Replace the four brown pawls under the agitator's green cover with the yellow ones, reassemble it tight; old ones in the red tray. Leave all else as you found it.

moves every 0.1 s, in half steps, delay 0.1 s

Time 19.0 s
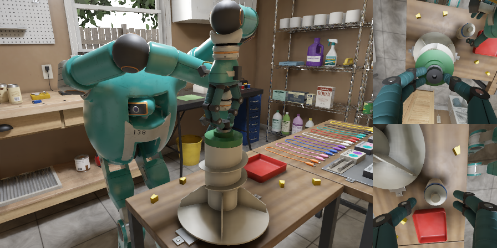C517 R528583445500600500444500583072t500455645i512544646m488544646e467502409 L523544397501600500586499550032t500524644i512476646m488475646e547486467

L501500498500618500500t500503501
R500500500 L499500498500618500500
L499500498501618502500i500499501
L499500498501620502500
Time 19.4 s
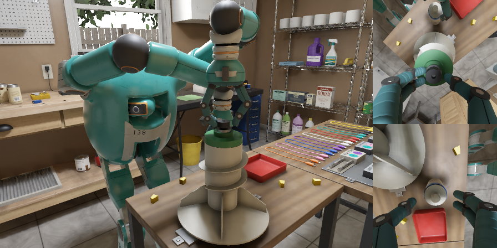C517 R528583445500600500444500583072t500455645i512544646m488544646e467502409 L522543396500600500593500464035t500527645i512474646m488474646e548489466

L499502498500618500500
L498500499498618501500
L498500499500618500500
L498500501500618500500
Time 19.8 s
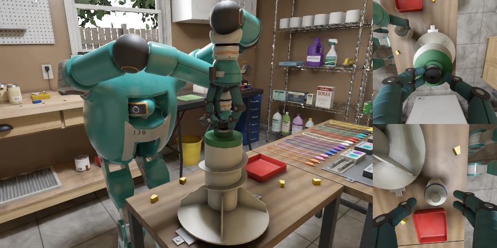C517 R528583445500600500444500583072t500455645i512544646m488544646e467502409 L522543396501600500530500405036t500527645i512474647m488474646e550493465

L496500501501620502500
L498500501501618502500e501508498
L498500501500618500500
L499500502500618500500
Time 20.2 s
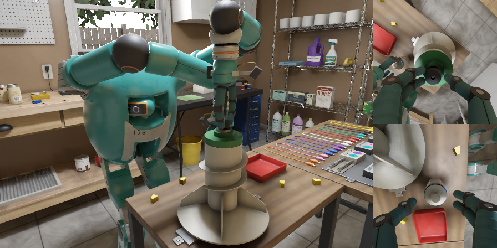C517 R528583445500600500444500583072t500455645i512544646m488544646e467502409 L522543396500600500444500417036t500527645i512474647m488474646e550495465

L499502502500618500500
L499500502501618502500
L501500502501618502500
L501500502500620500500
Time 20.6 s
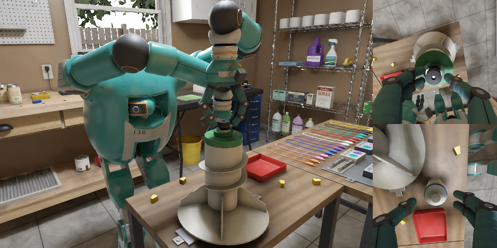C517 R528583445500600500444500583072t500455645i512544646m488544646e467502409 L521544396500600500402500481036t500527645i512474647m488474646e551498464

L501500502500618500500
L501500502501616502500e502506501
L502500501501616502500
L502500501501618502500
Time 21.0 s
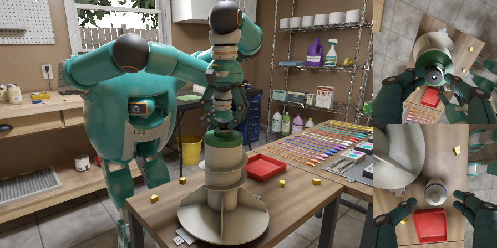C517 R528583445500600500444500583072t500455645i512544646m488544646e467502409 L522543397500600500432500573036t500527645i512474647m488474646e552500464

L502500501500618500500t500497501i500505500m500503501
L502500499498618501500t500496501i500506500m500504501
L502500499501610502500t500496500m500504500
L502500499500570500500t500498500i500501500m500502500
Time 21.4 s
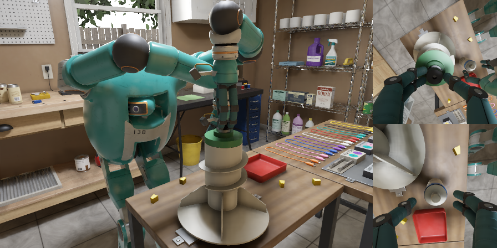C517 R528583445500600500444500583072t500455645i512544646m488544646e467502409 L522544397500600500502500600030t500524646i512478647m488476647e552502464

L500500500500516500500t500492497i500506498m500506498
L500500500500454500500t500485495i500512496m500511497
Re500498500 L498500501500406500500t500479492i500517494m500515495e499488502
L498498501499386498500t500481493m500512496
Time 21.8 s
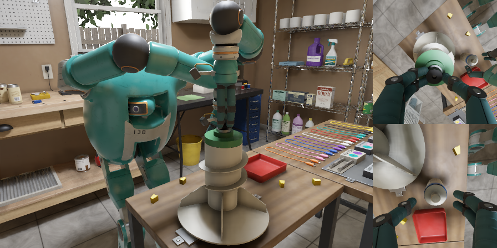C517 R528583445500600500444500583072t500455645i512544646m488544646e467502409 L522544397500600500497500600024t500521645i512480646m488481646e552502464

L498498499499382498500t500484494i500514496m500509497
L497498497500382500500t500490497i500510498m500505499
L497498497500380500500
L497500497500380500500i500510497
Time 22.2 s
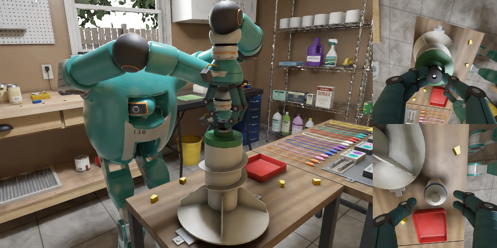C517 R528583445500600500444500583072t500455645i512544646m488544646e467502409 L522544397500600501420500561024t500521645i512480647m488481646e552500464

L497500495500382500500i500509497
L498500494499382498500t500491497i500508497m500505498e494486502
L498500494499382498500t500492498i500507498m500504499
L500500494499380498500t500493498i500506498m500503499
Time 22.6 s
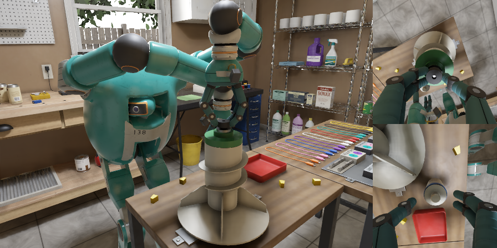C517 R528583445500600500444500583072t500455645i512544646m488544646e467502409 L521543397500600500403500475024t500521645i512480647m488480646e551498464

L500500494500382500500t500494498i500507498
L503500495500382500500
L503500495499382498500
L503500495499380498500m500505498e494484502
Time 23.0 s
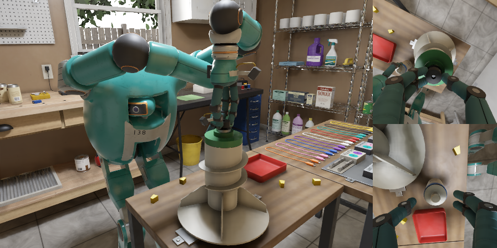C517 R528583445500600500444500583072t500455645i512544646m488544646e467502409 L522543396500600500468500405024t500520645i512479647m488479646e550495465

L503500497499380498500i500509497
L503500497499380498500t500494498
L504500499499380498500t500493498i500510497m500506498
L504500499500380500500t500492497m500506498
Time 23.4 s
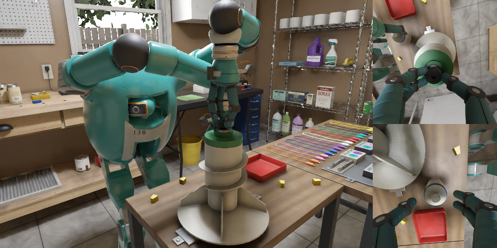C517 R528583445500600500444500583072t500455645i512544646m488544646e467502409 L522543396501600500555500416024t500520645i512478647m488480646e549492466

L504500499500382500500i500511497m500507498e493478506
L504498501499382498500
L502500501499382498500t500492497
L502500501500382500500t500491497
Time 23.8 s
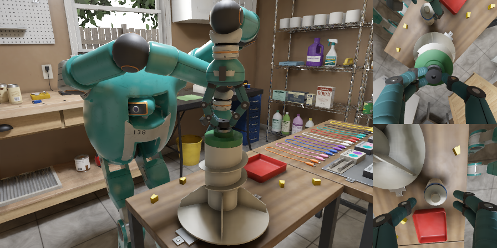C517 R528583445500600500444500583072t500455645i512544646m488544646e467502409 L522543396501600500600499490024t500520645i512479647m488480646e548488467

L501498502500380500500t500493498i500508498m500505499
L501498502500380500500t500498499i500503499m500501499
L499500502500390500500t500501500i500499500m500499500
L498500501500430500500t500502500i500497500m500497500
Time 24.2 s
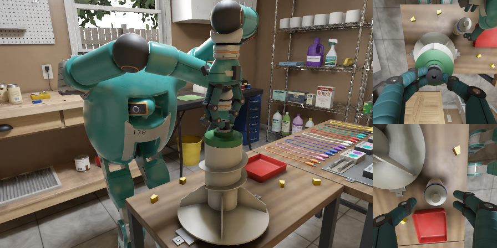C517 R528583445500600500444500583072t500455645i512544646m488544646e467502409 L523543397500600500571500570026t500522645i512478647m488480646e547484468

L500500500t500503500i500496500m500496500
L500500500500496500500t500504500i500495500m500495500
Lm500497500
hold
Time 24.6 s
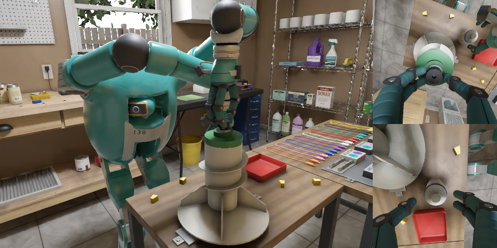C517 R528583445500600500444500583072t500455645i512544646m488544646e467502409 L523543397500600500563500578033t500525645i512474647m488476646e547484468

L500500500500510500500t500502500m500499501
L500500500500550500500
L501500498500594500500i500501499m500499500
L501502498500614500500m500499500
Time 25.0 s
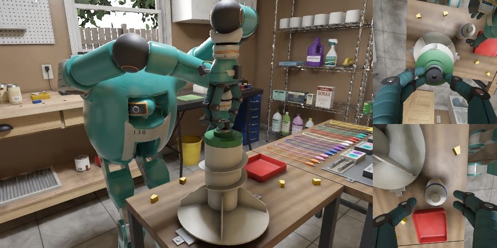C517 R528583445500600500444500583072t500455645i512544646m488544646e467502409 L523543397500600500587500550037t500527645i512473647m488474647e548486468

L499500498500618500500
L499500498500618500500
L499500498500618500500
L499502498500618500500
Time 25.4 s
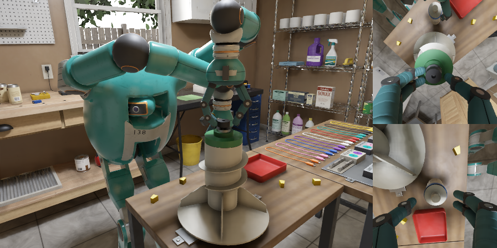C517 R528583445500600500444500583072t500455645i512544646m488544646e467502409 L523543396500600500593500464037t500528645i512474646m488474646e549490466

L499500498500618500500e501508498
L498500499500618500500
L496498499501618502500
L498500501501620502500
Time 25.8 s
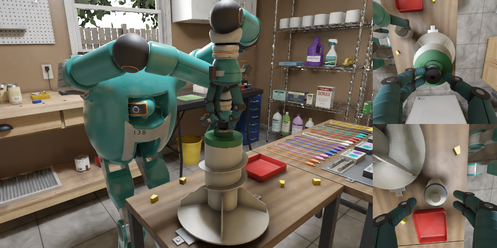C517 R528583445500600500444500583072t500455645i512544646m488544646e467502409 L522543396500600500530500405037t500528645i512474646m488474646e549493465

L498502501500618500500
L498500501500618500500
L498500501500620500500
L499500502501618502500
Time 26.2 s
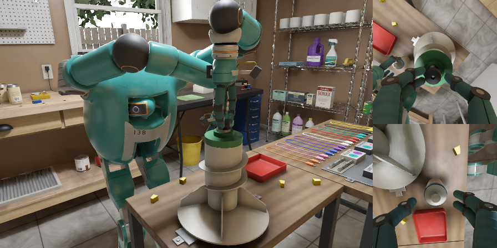C517 R528583445500600500444500583072t500455645i512544646m488544646e467502409 L522543396500600500454500411037t500528645i512474646m488474646e550495465

L499500502501618502500e502504501
L499500502498618501500
L501500502498618501500
L501500502500618500500
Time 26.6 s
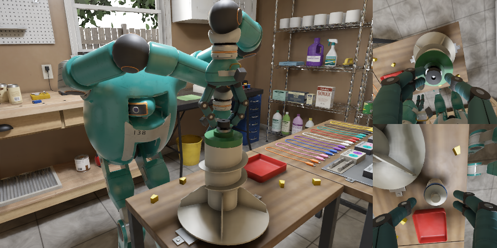C517 R528583445500600500444500583072t500455645i512544646m488544646e467502409 L521543396500600500402500481037t500528645i512474646m488474646e551497465

L501502502500618500500
L501500502501618502500
L502500501501620502500
L502500501500618500500
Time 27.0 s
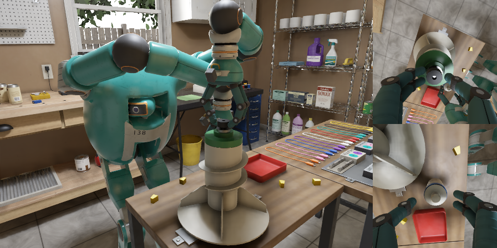C517 R528583445500600500444500583072t500455645i512544646m488544646e467502409 L522543397500600500424500565037t500528645i512474646m488474646e552500464

L502500501500618500500t500496500i500503500m500504500
L502500499500618500500t500495500i500504500m500505500
L502500499500608500500t500495500e500500500
L502500499500568500500t500496500i500504500m500504500
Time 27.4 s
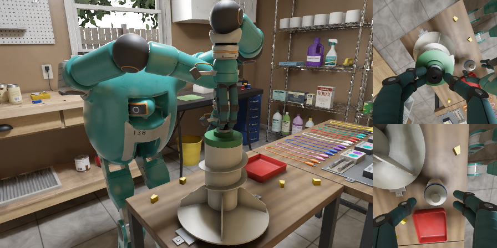C517 R528583445500600500444500583072t500455645i512544646m488544646e467502409 L522543397500600500502500600030t500524645i512476646m488477646e552502464

L502498499500516500500t500497499i500501500
L500500500500454500500t500488496i500508498m500508498
L498500501500406500500t500480492i500514495m500514495
L498500499500386500500t500479492i500515495m500514495
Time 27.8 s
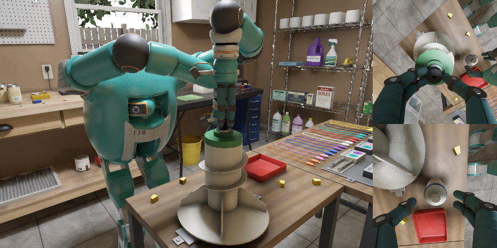C517 R528583445500600500444500583072t500455645i512544646m488544646e467502409 L522543397500600500486500599023t500521645i512480646m488481646e552501464

L498500499500382500500i500515495m500514495
L497498497499380498500t500482493i500513496m500512496
L497498497499382498500t500484494i500512497m500511497
L497500495500382500500t500485494i500511497m500510497
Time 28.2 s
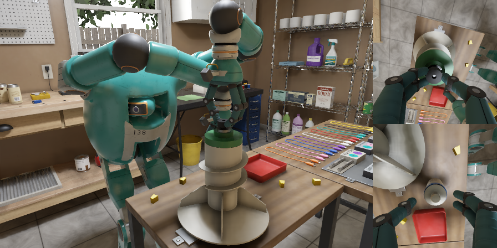C517 R528583445500600500444500583072t500455645i512544646m488544646e467502409 L522543397500600501420500560022t500520645i512480646m488482646e552500464

L498500494500382500500t500486495i500510497m500509497
L498500494499380498500t500487495i500509497e495484503
L500500494499382498500t500488496m500508497
L500500494500382500500t500489496i500508497
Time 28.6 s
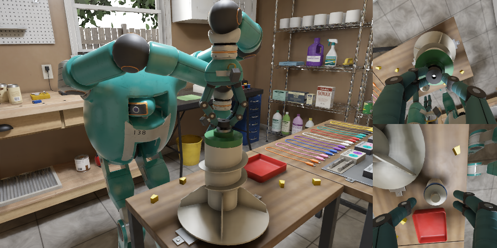C517 R528583445500600500444500583072t500455645i512544646m488544646e467502409 L521543397500600501406500465023t500520645i512480646m488481646e551497465

L502500493498382501500i500508498
L502500493499380498500
L503500495499380498500i500509497
L505500495499382498500
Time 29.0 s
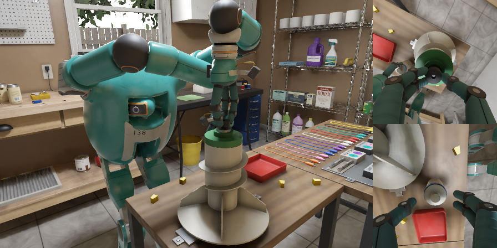C517 R528583445500600500444500583072t500455645i512544646m488544646e467502409 L521543396500600500459500409023t500520645i512479646m488481646e550496465

L505500497500382500500e494482502
L505500497500380500500
L504500499499382498500t500489496i500511497m500510497
L504500499499380498500
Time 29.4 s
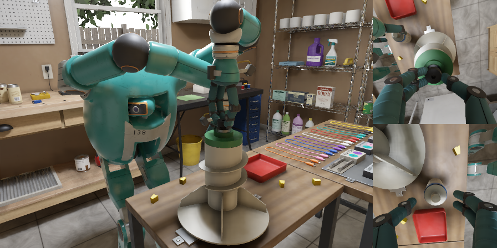C517 R528583445500600500444500583072t500455645i512544646m488544646e467502409 L522543396500600500555500416023t500520645i512479646m488481646e549492466

L504500499499380498500t500488496
L504500501500382500500
L502500501500382500500t500489496
L501500502500382500500
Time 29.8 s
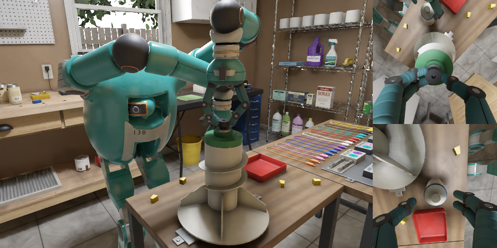C517 R528583445500600500444500583072t500455645i512544646m488544646e467502409 L523543396500600500598500480023t500520645i512479646m488481646e549490466

L501500502499382498500t500492498i500508498m500507498
L501500502502380499500t500497499i500503499m500502499e489476507
L499500502502390499500t500501500i500499500m500499500
L498500501500430500500t500502500i500497500m500497500
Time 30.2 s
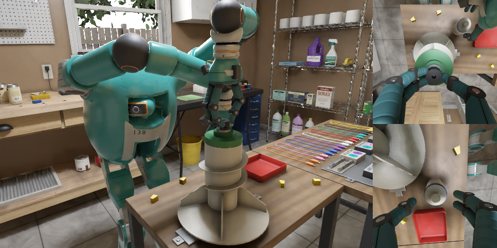C517 R528583445500600500444500583072t500455645i512544646m488544646e467502409 L523543397500600501571499571025t500521645i512479646m488480646e547484468

Lt500503500i500496500m500496500
Lt500503500i500495500m500496500
Li500498500
Lt500503500i500499500m500497500
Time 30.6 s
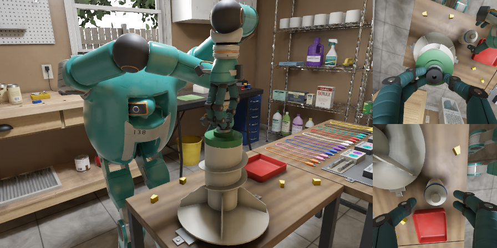C517 R528583445500600500444500583072t500455645i512544646m488544646e467502409 L522543397500600500563500578032t500525645i512474646m488476646e546484468

L500500500500508500500
L502500499500550500500t500502500i500499500m500498500
L501500498500594500500
L501500498500614500500t500501500
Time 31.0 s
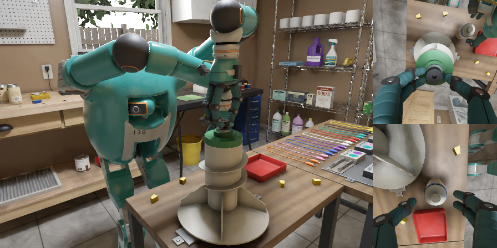C517 R528583445500600500444500583072t500455645i512544646m488544646e467502409 L523543397500600500587500550036t500527645i512474646m488474646e547486467

L499500498500618500500
L501500498500618500500
L499500498500618500500
L498502499501618502500
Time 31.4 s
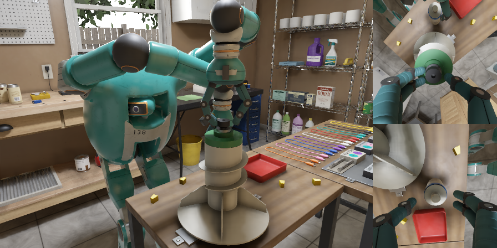C517 R528583445500600500444500583072t500455645i512544646m488544646e467502409 L523543396501600500593499464037t500527645i512474646m488474646e549490466

L498500499501620502500
L499500498500618500500
L498500499498618501500
L498500501500618500500e502506499
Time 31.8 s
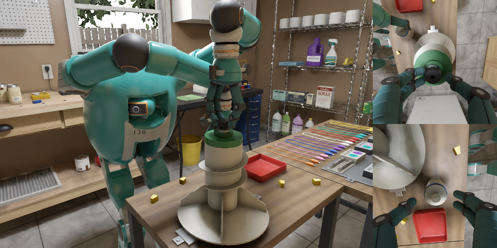C517 R528583445500600500444500583072t500455645i512544646m488544646e467502409 L522543396500600500529500404037t500527645i512474646m488474646e550494465

L498500501500616500500
L496500501501618502500
L498500501501618502500
L499500502500618500500
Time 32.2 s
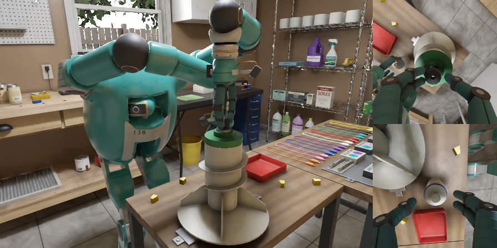C517 R528583445500600500444500583072t500455645i512544646m488544646e467502409 L522543396500600500444500417037t500527645i512474646m488474646e550496465

L499500502500618500500
L499500502501618502500
L501500502501618502500
L501500502498620501500e504506499
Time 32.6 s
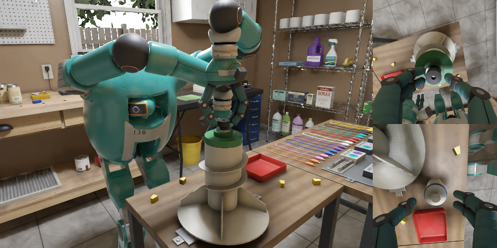C517 R528583445500600500444500583072t500455645i512544646m488544646e467502409 L521543396500600501402500480037t500527645i512474646m488474646e551498464

L501500502498620501500
L503500503500618500500
L502502501502618501500
L502500499501618502500
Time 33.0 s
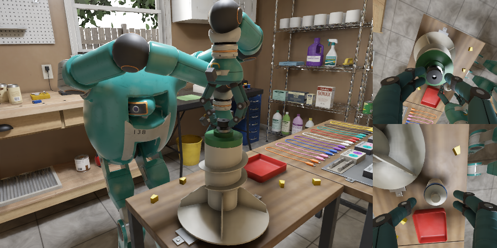C517 R528583445500600500444500583072t500455645i512544646m488544646e467502409 L522543397500600500424500565037t500527645i512474646m488474646e552500464

L502500499500618500500t500496500i500503500m500503500
L502500501500620500500t500495500i500504500m500504500
L502500501501610502500
L502500499500568500500t500496500i500504500m500504500
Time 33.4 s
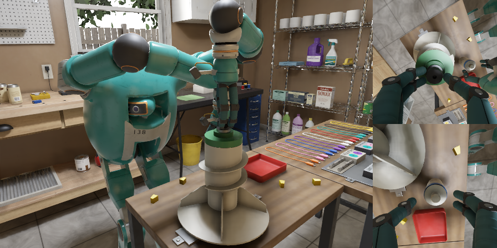C517 R528583445500600500444500583072t500455645i512544646m488544646e467502409 L522543397500600500503500600031t500524645i512476646m488477646e552502464

L500500500500516500500t500499500i500499500m500499500
L498500501500456500500t500492498i500505499m500505499e501490504
L498500501500406500500t500482493i500512496m500512496
L498500499499384498500t500475488i500519493m500519493
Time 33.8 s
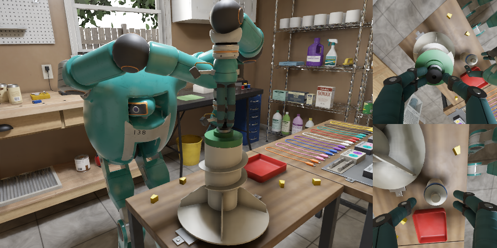C517 R528583445500600500444500583072t500455645i512544646m488544646e467502409 L522543397500600501497499600025t500521645i512478646m488479646e552502464

L497498497499380498500t500477489i500517494m500516494
L497498497500382500500t500479491i500516495m500514495
L497498497498382501500t500480492i500515496m500513496
L497498495499380498500t500481492i500514496
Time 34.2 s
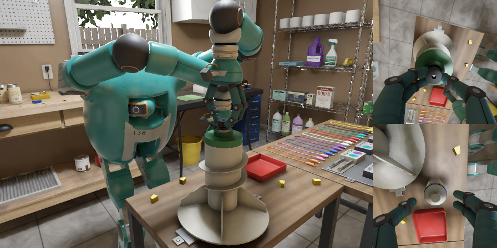C517 R528583445500600500444500583072t500455645i512544646m488544646e467502409 L522543397500600501420499561022t500520644i512480646m488481645e552500464

L498498494499382498500t500482493m500512496
L498498494500382500500t500483494i500513496
L500498494498382501500t500484494i500512496m500511496e497482505
L500498494499382498500t500485495m500510497
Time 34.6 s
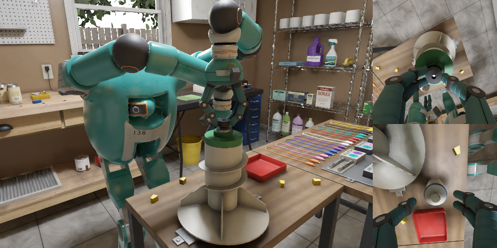C517 R528583445500600500444500583072t500455645i512544646m488544646e467502409 L521543397500600501403500476022t500520645i512480646m488481646e551498464

L502498493499380498500t500487495i500511497m500509497
L502498493500382500500i500510497
L503498495499380498500t500489496i500510497m500509497
L505500495499380498500i500510497m500508497
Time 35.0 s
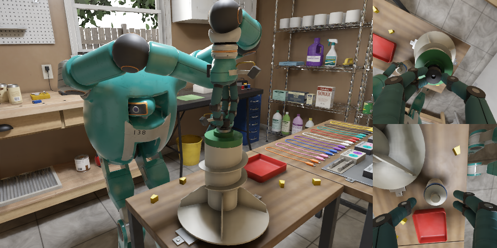C517 R528583445500600500444500583072t500455645i512544646m488544646e467502409 L521543396500600500469500405023t500519645i512479646m488480646e550495465

L505500497499380498500t500490497i500509497m500508498
L505498497499382498500
L504498499499382498500
L504500499500380500500
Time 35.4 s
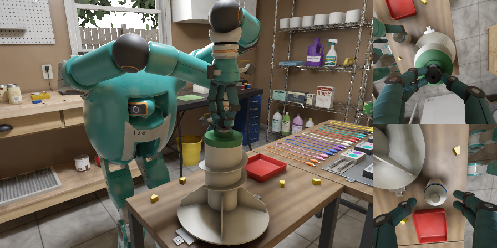C517 R528583445500600500444500583072t500455645i512544646m488544646e467502409 L522543396501600500555500416023t500519645i512478646m488480646e549492465

L504500501500380500500t500492497m500507498e496478509
L502498501499382498500i500509497
L502500501499382498500t500493497i500508497m500506498
L501500502500382500500i500508498
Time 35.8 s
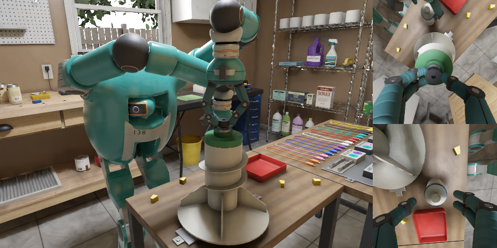C517 R528583445500600500444500583072t500455645i512544646m488544646e467502409 L523543396501600500600499491023t500520645i512479646m488480646e548488467

L501498502500380500500t500495498i500505499m500504499
L501498502500380500500t500498500i500502500m500501500
L499500502500390500500t500501500i500499500m500499500
L498500501500432500500t500502500i500498500m500498500
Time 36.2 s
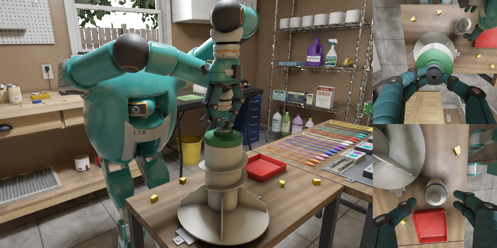C517 R528583445500600500444500583072t500455645i512544646m488544646e467502409 L523543397500600500577500564025t500521645i512478646m488480646e547486468

L500500500502476499500t500503500i500496500m500496500
Lt500503500i500495500m500495500
Lt500503500i500497500m500496500
Lt500503500
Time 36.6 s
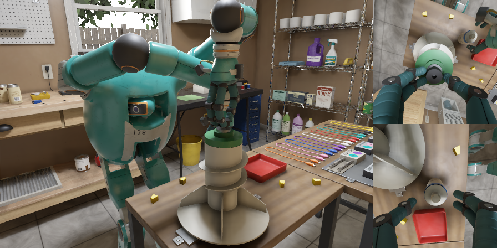C517 R528583445500600500444500583072t500455645i512544646m488544646e467502409 L523543397500600501563499578033t500525646i512474647m488475646e547484468

L500500500500508500500
L500500500500550500500t500502500m500499500
L501500498498594501500
L501500498498614501500
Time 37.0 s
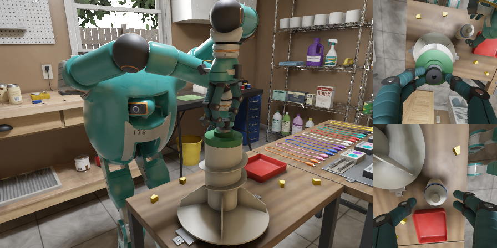C517 R528583445500600500444500583072t500455645i512544646m488544646e467502409 L523543397500600500587500550036t500527646i512474647m488474646e548486467

L499500498500616500500
L499500498500616500500
L499500496501616502500
L499500498500618500500
